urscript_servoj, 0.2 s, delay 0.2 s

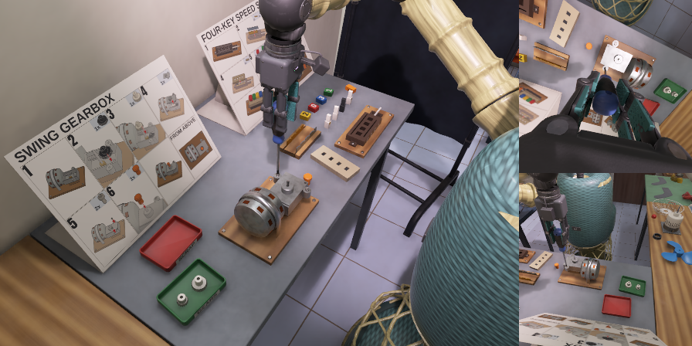R joints 118 23 97 108 -60 -98 -98, 544 80 250, 0 0 -100, -12 99 0, 31. Torso joints 395. Camera 190 639 761, 41 -56 -72, -81 -59 0
servoj([2.0520, 0.4033, 1.6961, 1.8902, -1.0460, -1.7135, -1.7105])
rq_move(184)
set_torso([0.395])

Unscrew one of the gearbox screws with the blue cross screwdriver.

servoj([1.9402, 0.3829, 1.8182, 1.8902, -1.1047, -1.8128, -2.4510])
rq_move(255)
